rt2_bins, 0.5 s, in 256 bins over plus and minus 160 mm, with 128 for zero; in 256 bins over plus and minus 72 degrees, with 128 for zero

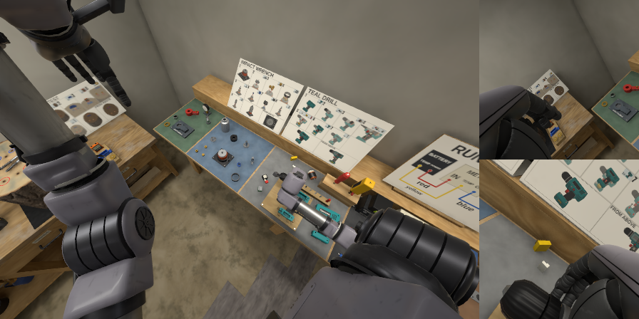R 263 -461 927, 0 -1 -100, 15 -99 1, 36, tips 15 19 124, 23 70 125, 5 71 125, -12 43 56, -28 40 51. L 620 -50 1498, 0 0 -100, -100 0 0, 96, tips 15 12 123, 26 -105 124, 5 -106 125, -16 -106 122, -40 -102 103. Base. Head -42 61. Camera 208 -44 1725, 36 -33 -87, -67 -74 0

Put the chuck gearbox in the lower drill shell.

0 114 138 110 128 128 128 198 128 128 128 128 128 128 128 128 129 128 128 128 128 128 128 128 128 128 128 128 128 0 128 128 128 128 128 128 128 128 128 128 128 128 128 128 128 128 128 128 128 128
